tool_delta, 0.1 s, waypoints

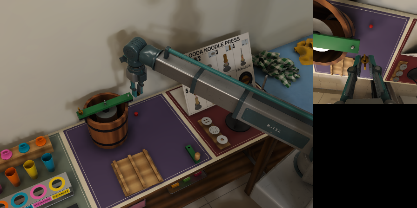R -68 1002 1004, 0 100 0, 76 0 65, 17. Base. Camera 1234, 1 73 68, 100 -1 0

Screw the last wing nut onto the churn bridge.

R527472485500500495483 B500500500
